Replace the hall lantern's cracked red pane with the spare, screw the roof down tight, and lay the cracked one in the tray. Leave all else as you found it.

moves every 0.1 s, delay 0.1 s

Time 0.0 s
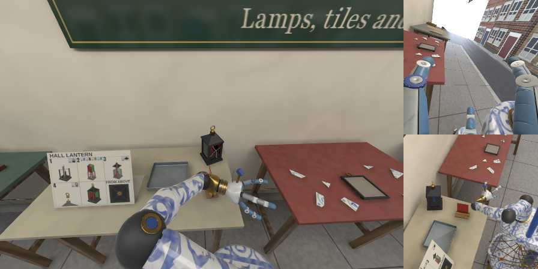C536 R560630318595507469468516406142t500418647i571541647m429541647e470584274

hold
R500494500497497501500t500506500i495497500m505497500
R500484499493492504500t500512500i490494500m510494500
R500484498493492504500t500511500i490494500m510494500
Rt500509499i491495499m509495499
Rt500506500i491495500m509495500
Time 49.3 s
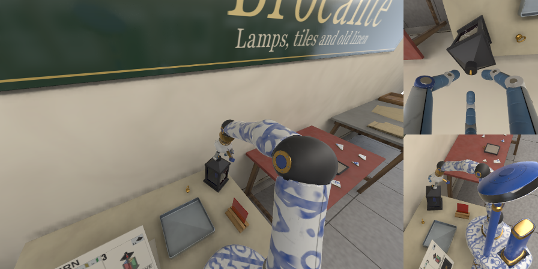C536 R525635390495592538401489512048t500468646i528515646m472516646e547548293

hold
hold
R500501500
hold
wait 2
R499506506494500499500
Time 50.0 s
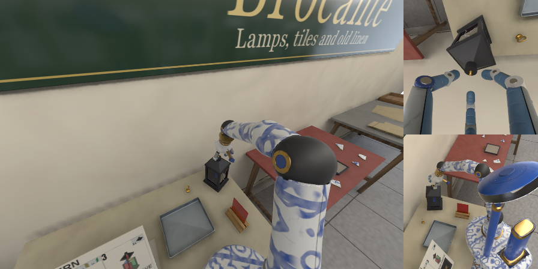C536 R525636390495592538401489512048t500468646i528515646m472516646e547548293

R499512512487500498500
R499515514484500498500
R499515512484500498500
R499514508484500498500
R499514506486500498500
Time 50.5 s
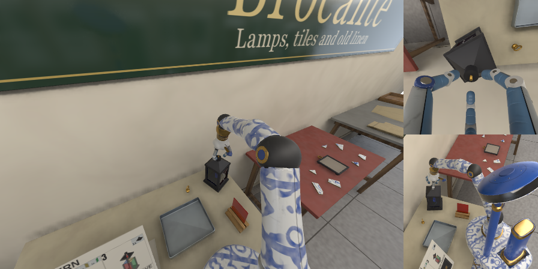C536 R524642395498599514401496514048t500468646i528515646m472516646e546559308

R500514503490500499500
R500512500494500499500
R500507500
hold
hold
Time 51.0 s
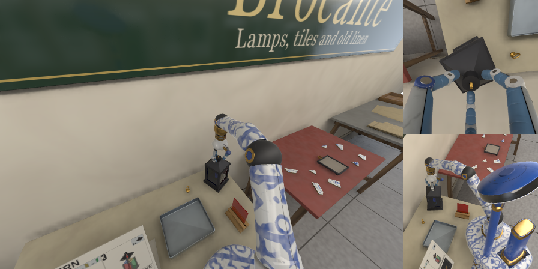C536 R524648396500600500401500515048t500468646i528515646m472516646e544570318

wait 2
Rt500502500i498500500m501499500
Rt500504500i497498500m503498500
Rt500504500
Rt500504500i497498500m503498500
Rt500504500i497498500m503498500
Rt500504500i497499500m503498500
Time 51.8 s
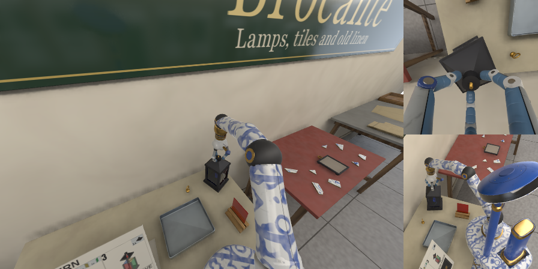C536 R524648396500600500401500515039t500473646i524514646m476514646e544570318

Rt500504500i497499500m503498500
Rt500504500i497498500m503498500
Rt500504500i497498500m503498500
Rt500499500i501501500m503499500
Rm504499501
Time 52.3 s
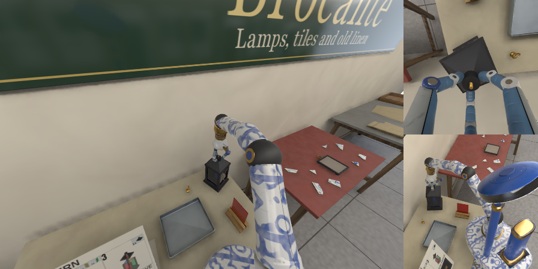C536 R524648396500600500401500515031t500477647i522512647m480511646e544570318

Rm504498501
Rm504498500
Rt500504499i496497499m504498498
Rt500509497i490494496m509495494
Ri490494496
Rt500509496i489494495m511493494
R500497500t500510495i488493494m513492493
R500493500t500511495i487492494m514491492
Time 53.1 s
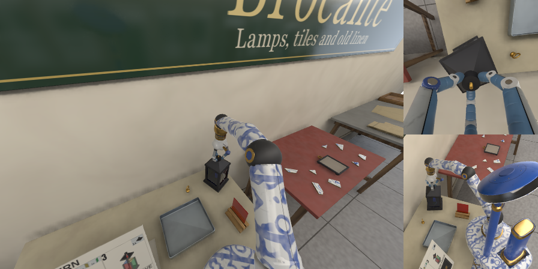C536 R524648396500600500401500515028t500478646i520512646m483510646e544570318

R500480500t500512495i486491493m515491492
R500467499t500513495i484490492m517490491
R500460499t500515493i482489490m519489489
R499459500t500516493i480489490m519488489
R497457499
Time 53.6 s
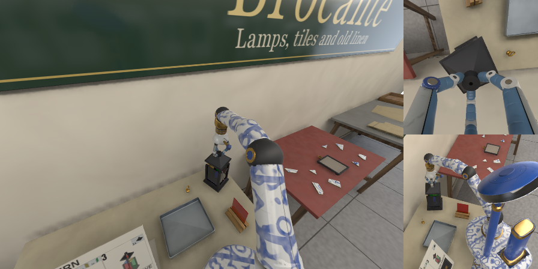C536 R524636396500600500401500514027t500478646i520512645m484510646e543568316

R491460496499501500500
R476474489499503500500
R460492484500504500500
R455509482500504500500
R457520482500504500500
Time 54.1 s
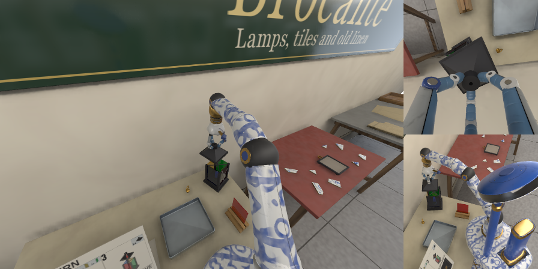C536 R514621392500600500402500518027t500478646i520512646m484510646e537565314

R460527483500505500500
R462530483500505501500
R463532484500505501500
R464533484500506500500
R465534485500506500500
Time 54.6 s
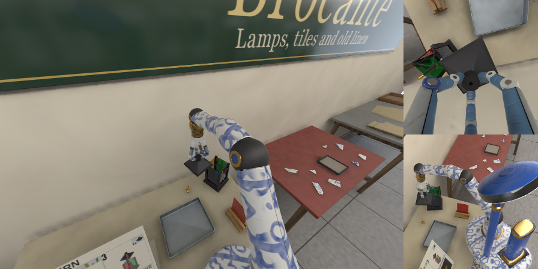C536 R489639381500600500404500528027t500478646i520512646m484510646e527564311

R465535485500506501500
R466535485500506501500
R466535485500506501500
R466535485500506501500
R466535485500505500500
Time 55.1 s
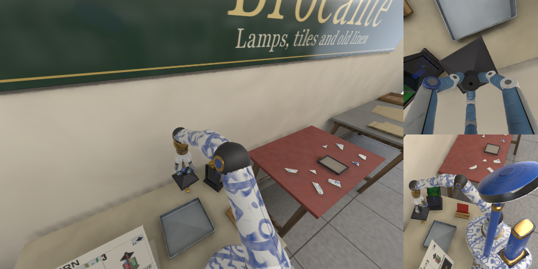C536 R470659373499600500408500539027t500478646i520512646m484510646e516570313

R465535485501505500500
R465534486501505501500m518487489
R465533485500504501500
R466531486500504500500
R472527488
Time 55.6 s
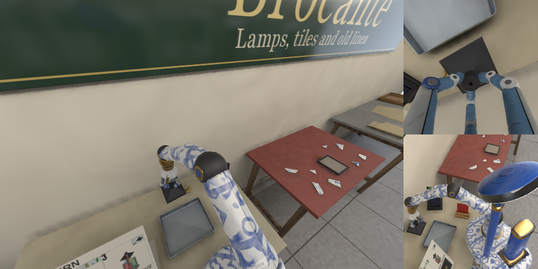C536 R451679365500600499412500548027t500478646i520512646m483510646e502582314

R480522491501502501500
R490517496
R497512499
R501506500
hold
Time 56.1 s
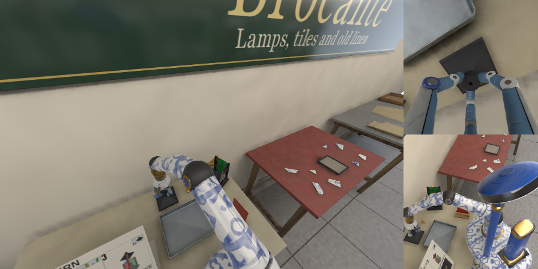C536 R443690362499600500413500550027t500478646i519512646m483509646e498588315

hold
R500500500500499500500t500509496i490494495m510494495
R500500500500498500500t500501500i499500500m501500500
R500499500500499500500t500499500i501500500m499500500
R501497500500501500500t500498500i501501500m499501500
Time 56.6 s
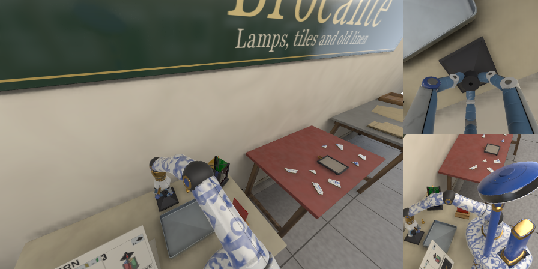C536 R443690362499600500413499549029t500477646i520513646m482510646e497588315

R505487501501502501500t500498500i502501500m499501500
R513477503502501502500
R528476505505501503500m499501499
R540479508508502506500t500499500m496502500
R546479509510502507500i500499500
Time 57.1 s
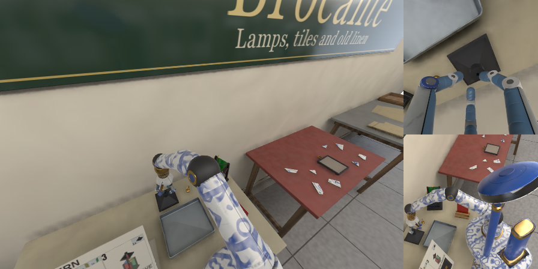C536 R450683364496600504414495550033t500475646i522514646m481511646e503579313

R547479508511502507500t500499500
R546479508512503506500t500499500i501500500
R545478509512504505500m499501500
R545477509510504504500
R545478509507503502500
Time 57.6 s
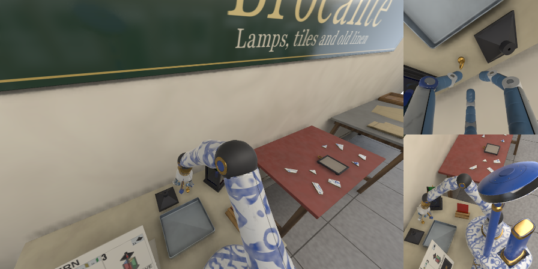C536 R477670370484594529419471551037t500473646i523514646m477513646e525556302

R544478510504503499500
R544478511502504497500
R544479511501505496500
R545480510500505495500
R546482510500504495500
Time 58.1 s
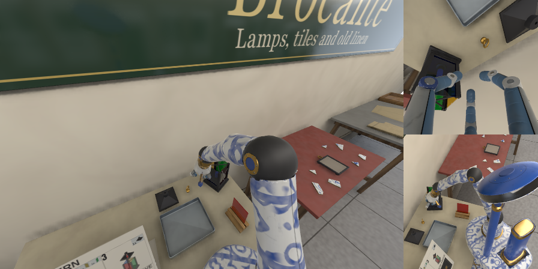C536 R499659375488593536422469554038t500473646i523514646m477514646e534550296

R546484511501504496500
R547487512501503497500
R547492511500503498500
R541501509
R531509507501501499500
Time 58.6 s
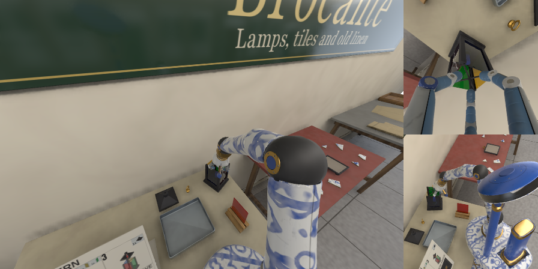C536 R525651382496593537424473559038t500473646i523514646m477514646e543548293

R517508504
R505503501500501500500
hold
R500499500
Rt500502500i499499500m502499500
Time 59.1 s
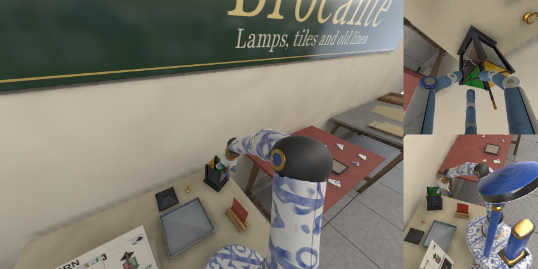C536 R533654384497593537425473560038t500473646i523514646m477514646e547549295

R500500502496500499500t500505500i497498500m504498500
R499500504491500499500
R499502507488500500500t500505500i497498500m504498500
R499502509487500500500t500504500i497498500m504497500
R500504509487500499500i497498500m503498500
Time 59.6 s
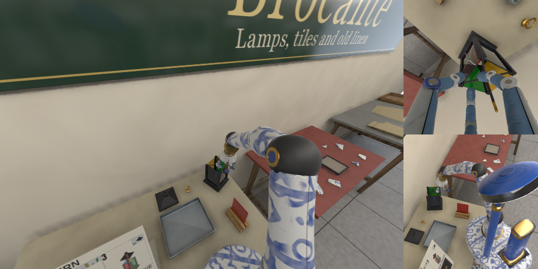C536 R533654386497597524425482563028t500479646i520512646m481511646e547552300

R500505508487500499500t500501500i497498500
R500506506487500499500t500504499i496498499m505497498
R499507503489500499500t500500501i499500500m501500500
R499509501493500499500t500499500
R500510500497500500500i500500501m498501501
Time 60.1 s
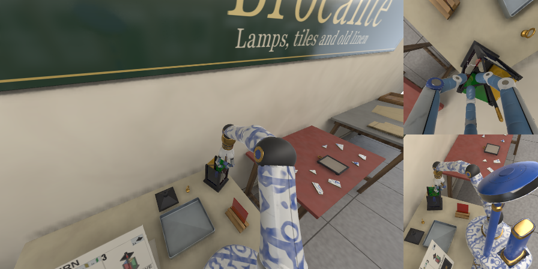C536 R533658388499600502424498565020t500482647i517510646m485509646e547563312

R501510500t500499500
R501511500
R500510500
R500509500
R500505500
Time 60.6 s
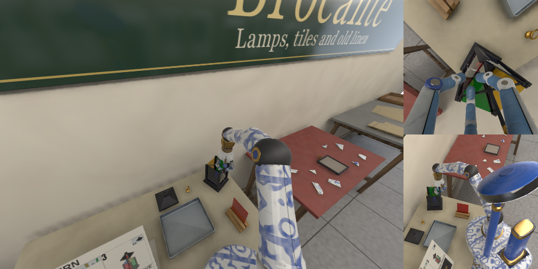C536 R533664388499600500424499565022t500481647i517510647m484509646e547567315

hold
hold
Rt500505500i496498500m503498501
hold
Rt500505500i495498500m504498500
Rt500505500i495497500m505497500
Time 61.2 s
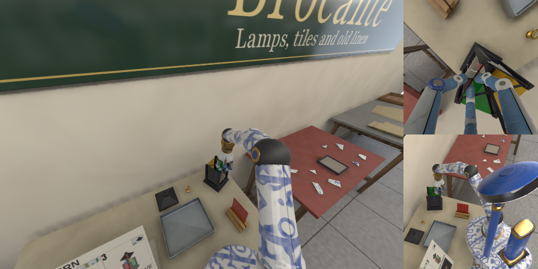C536 R533664388499600500424499565013t500486647i513508647m487507647e547567315

Rt500505500i496497500m505497500
Rt500505500i495497500m505497500
Rt500501500i495497500m506497500
Rt500500499i499499499m506496499
Rt500506497i495496496m506496496
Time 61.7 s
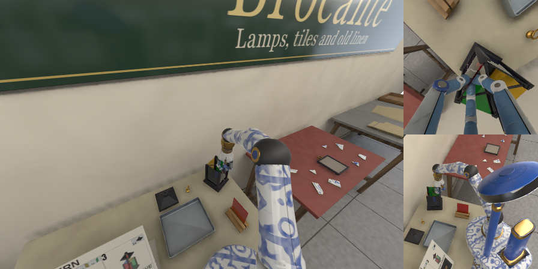C536 R533664388499600500424499565004t500488647i508505648m493505648e547567316

Rt500511495i491494493m509494493
Rt500514493i487492491m512492490
Ri488492492
R500499500m511491492
R500497500t500511494i489491493
R500491500
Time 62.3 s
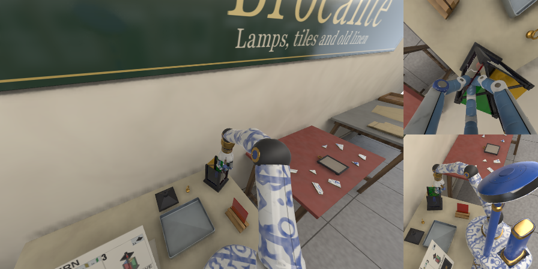C536 R533664388499600500424499565000t500491646i506505646m494505646e547567315

R500484500
R500476500
R500467500
R500461500i490491493m510490492
R500458500
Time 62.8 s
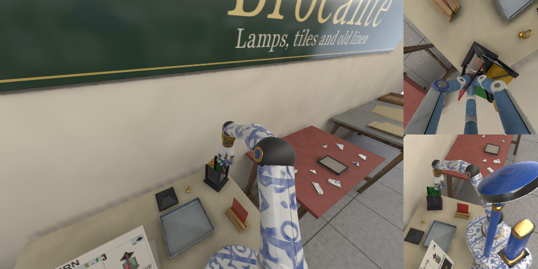C536 R533649388499600500424499565000t500490646i506504646m494504646e547562311

R500457500
R500457500
R500459500
R500461500
R500470500
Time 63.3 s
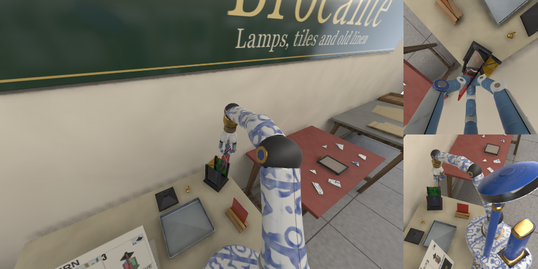C536 R533629388499600500424499565000t500490646i506504646m494504646e546559308

R500486500
hold
Ri491490493m509490492
hold
R495496495500498500500
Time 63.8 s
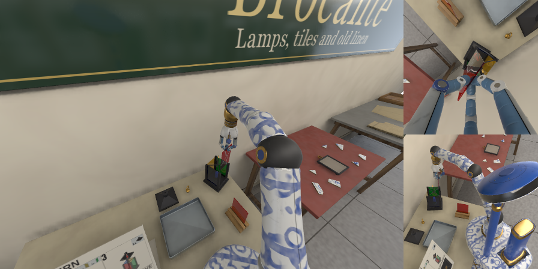C536 R533623388499600500424499565000t500490647i506504646m494504646e545558307

R487490486499495501500i488493492m512493492
R478491476498492503500
R471498468498489505500
R469506466498487506500
R469511465498485507500
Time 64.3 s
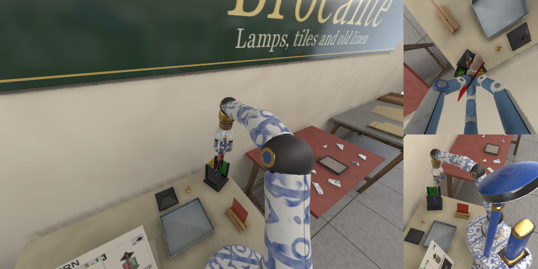C536 R520622375493600497415495552000t500490646i506504646m494504646e544551298

R470514467498484507500
R472515469499484507500
R473516471499484508500
R475517473499485508500
R476518474499485508500
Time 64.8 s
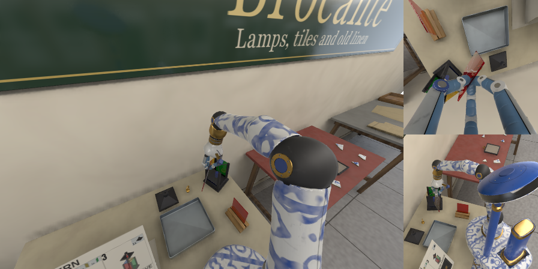C536 R505631358482598492404484524000t500490646i506504646m494504646e544546290

R476518474500484508500m512492492
R476518474501484508500
R476519474501485509500
R476520474501485509500
R476521473502485509500
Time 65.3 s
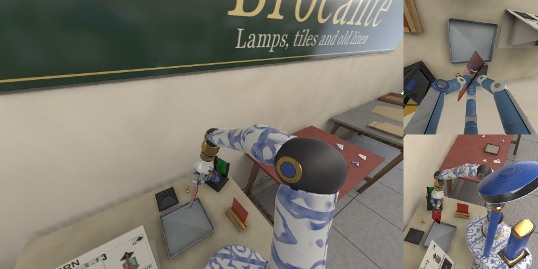C536 R491642343470595486405469495000t500490646i506504646m494504646e544545288

R475523472502485509500
R474525471502486509500
R474528471502487508500
R475530473503488508500
R479530478503490507500
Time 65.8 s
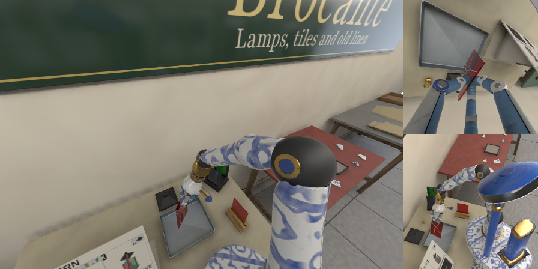C536 R477657327460590481415456469000t500490646i506505646m494504646e545548294

R487528485502493505500
R493520492501496503500
R498509497
R500501499
hold
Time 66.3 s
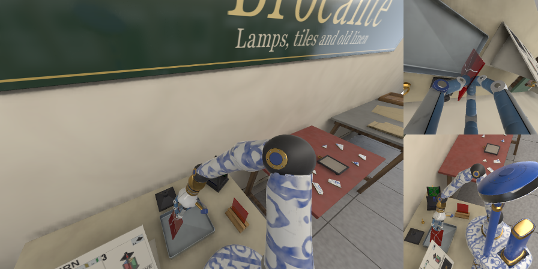C536 R473665323457588480420453463000t500490646i506505646m494504646e545553300

hold
hold
R499508499
R497517498
R498516499
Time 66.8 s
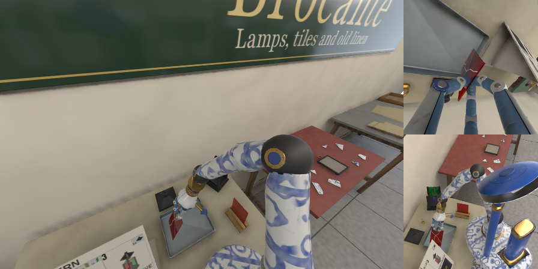C536 R472669322457588480420453463000t500490646i506505646m494505646e544555303

R500511500
R501506500
R501504500
R507506503
R515509507
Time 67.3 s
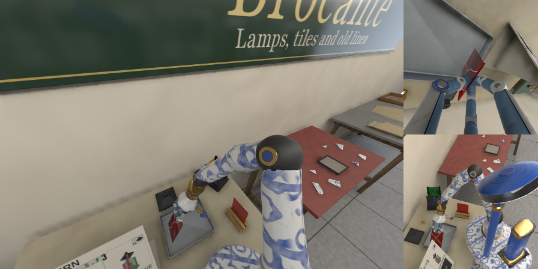C536 R473674323457588480420453463000t500490646i506505646m494504646e545557306

R520514509
R520516509t500511495
R512510505
R504503501t500512494
hold
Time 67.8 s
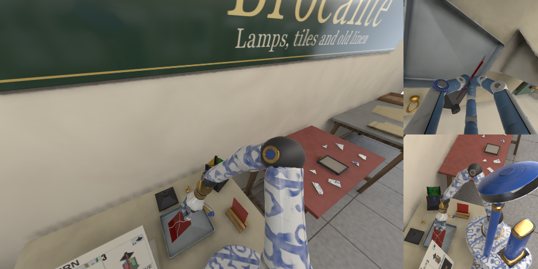C536 R480679326457588480420452463001t500489647i506505646m494505646e550561310

R500500500
R500501501
R502505501t500504496i497497496m503497496
R505511502t500487499i513506500m487506500
R506517502501500499500t500477499i524512501m476512501
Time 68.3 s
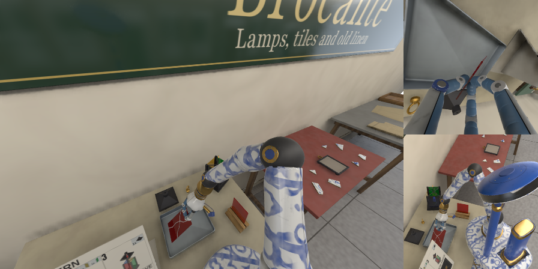C536 R481681327457588480420453463003t500488647i506505645m494505645e550561310

R506520502501500498500t500476500i524513502m476513502
R504521502501500498500t500481499
R503520502501500498500t500489499
R501519500501500497500t500497500
R500517499502500497500t500503501
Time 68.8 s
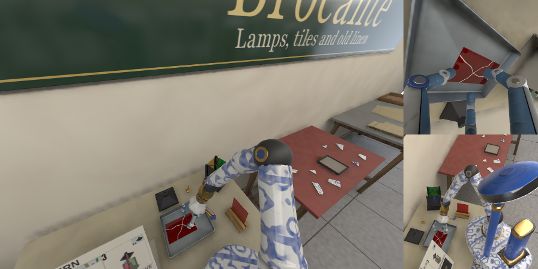C536 R483693328460590481419456462059t500458646i531518646m469518647e547569317

R499513499t500505501
R501510500501500498500
R503506501501500497500t500502500
R506503503
R507501503501500498500
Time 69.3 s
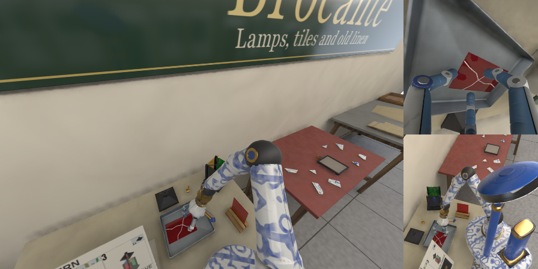C536 R485698328464592483417460461057t500464647i531518646m469518647e545571319

R508501503502500498500
R506501503502500497500
R504500502
hold
hold
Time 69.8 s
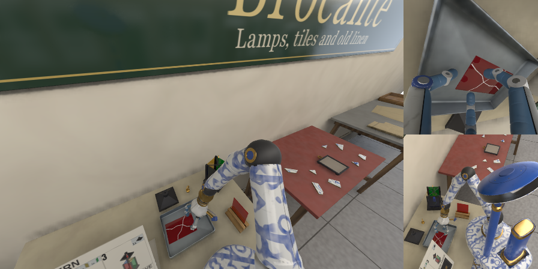C536 R487699330467593485416463460056t500464647i531518646m469518647e543570318

hold
R500485500500500499500t500503500i498499500m503498500
R503471500501500499500t500508500i493496500m508496500
R513472499505500496500t500512500i490494500m511494500
R523479499510500491500t500512500i490494500m511494500
R525483499513500489500t500502500i498499500m502499499
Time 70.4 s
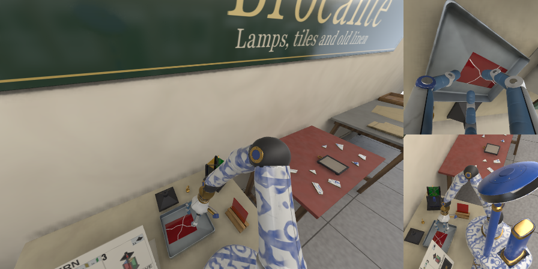C536 R491689330471595490414470459039t500473647i524514646m477514647e541558307

R523485499513500489500t500505498i494497498m506496497
R522486499513500489500t500503500i498499500m502498500
R523484499514500490500i497498501m503498501
R528479499512499492500i498499501
R535475499509498494500t500504499i495497498m505498498
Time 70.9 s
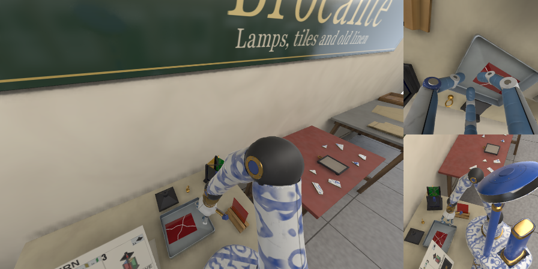C536 R504681330488598513411495455027t500479646i519511646m482510646e532547291

R539473500504497494500t500501500i498499500m501500500
R540472501500497492500
R541472501496497492500m498501501
R542473501494497494500
R543475501496497497500
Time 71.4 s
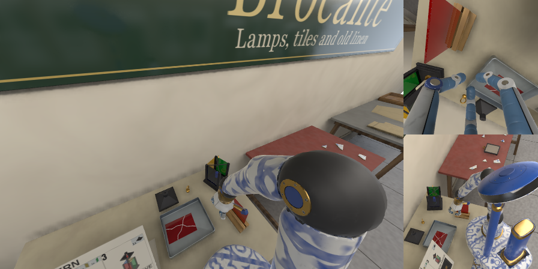C536 R527665331499598518414508450023t500481647i517510647m483510647e541539270

R543479501498498498500
R540487501499498499500
R534494501
R520498500500499499500
hold
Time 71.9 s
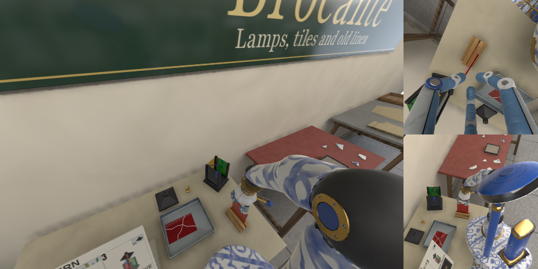C536 R547657331500599515416508446023t500481647i517510647m483510647e544538264

R500500500
hold
R500503501499500500500
R497514504493499500500
R495524507488499501500
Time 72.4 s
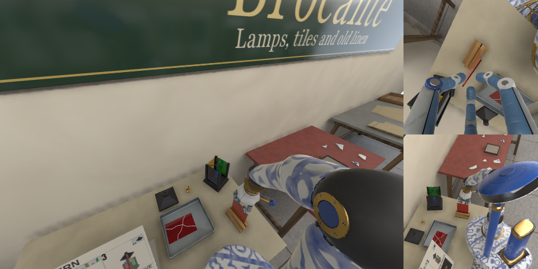C536 R548658331501599515416509446023t500481647i517510647m483510647e544538265

R497524507490499501500e502511539
R499517502494499500500
R500508499
hold
hold
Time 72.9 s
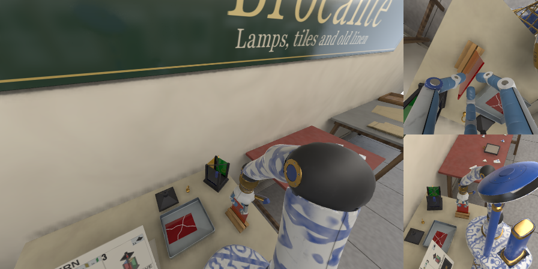C536 R546668333500600500417500444023t500481647i517510647m483510647e545542281

hold
R500500501t500503500i497498500m502498500
Rt500505500i496497500m504497500
Rt500505500i495497500
Rt500505500i495497500m505498500
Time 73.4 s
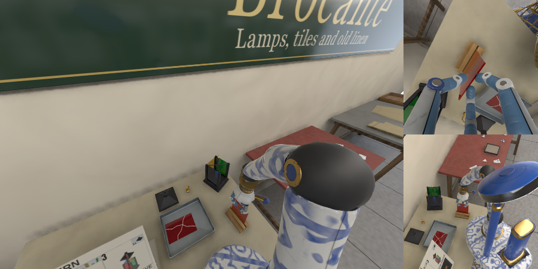C536 R546668333500600500417500444016t500485647i514508647m486508647e545542281

Rt500505500i495497500m505498500
Rt500505500i495497500m505498500
Rt500505500i495497500m505497500
Rt500500499i494497500m505497500
Rt500502499i497498498m502498499
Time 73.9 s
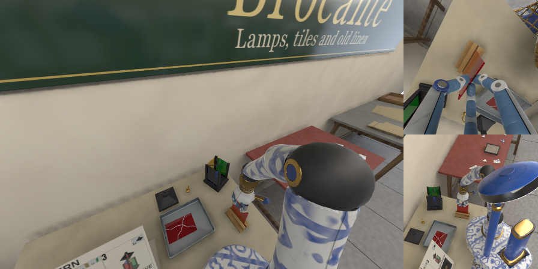C536 R546668333500600500417500444005t500490647i509506648m491506647e545542281

Rt500507496i492494494m507495495
Rt500513494i488492491m511493492
Rt500515492i485490489m514491489
Ri486490490m513491490
hold
Rt500513493i487489490
R500499500
R500497500
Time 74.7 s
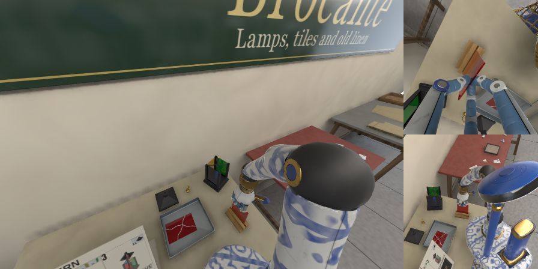C536 R546668333500600500417500444000t500491646i506505646m494505645e545542281

R500494500
R500488500
R500481500
R500473500i488488490m512490491
R501467500
